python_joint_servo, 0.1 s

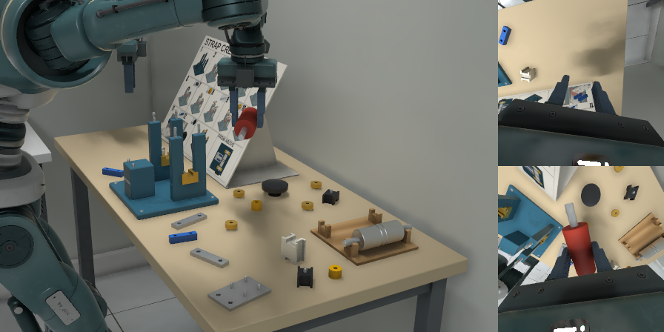R joints 115 52 -118 118 -80 77 6, 402 -219 191, 1 0 -100, 81 -58 1, 39. L joints 97 75 -102 131 -92 85 -148, 332 286 157, -1 0 -100, 41 91 0, 44. Torso joints 430. Base. Camera -207 -1340 576, 45 82 -35, 88 -48 1
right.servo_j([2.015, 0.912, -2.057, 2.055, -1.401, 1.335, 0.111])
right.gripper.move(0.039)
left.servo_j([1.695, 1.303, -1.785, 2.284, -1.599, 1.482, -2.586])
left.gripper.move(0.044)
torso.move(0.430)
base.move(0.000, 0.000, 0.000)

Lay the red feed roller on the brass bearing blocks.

right.servo_j([2.045, 0.823, -2.011, 2.148, -1.349, 1.328, 0.076])
right.gripper.move(0.031)
